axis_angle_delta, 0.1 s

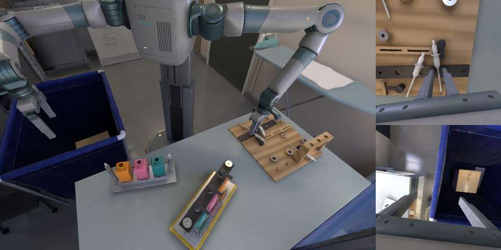R 565 -339 229, 0 0 -100, -70 -71 0, 128. L 133 560 32, -1 -1 -100, 81 -58 0, 26. Base. Camera 865 381 789, -64 -20 -74, -30 95 1

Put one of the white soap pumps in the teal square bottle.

right position: 0.0 0.0 0.0
left position: 0.0 0.0 0.0; rotation: 0.60 -0.80 -0.05 0.4; gripper: 0.0
base: 0.0 0.0 0.0
